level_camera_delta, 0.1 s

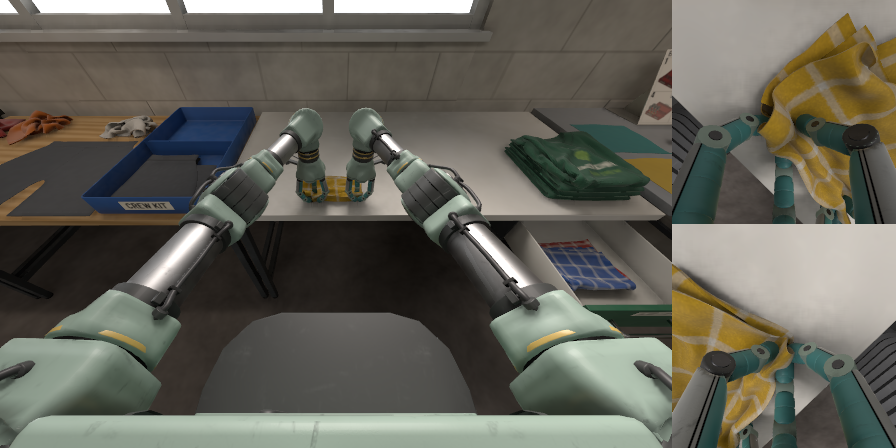R 71 504 561, -3 100 1, 1 1 -100, 6, tips 0 -14 147, 8 5 148, -7 5 148. L -73 504 561, 2 100 1, 0 -1 100, 24, tips 0 21 147, 17 -9 147, -17 -10 147. Base. Head 0 49. Camera 1341, 0 75 66, 100 0 0

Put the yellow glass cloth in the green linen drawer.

R500503501500500500494t500501499i494496499m507495498 L500502500500500500481t500494500i495502500m506503500
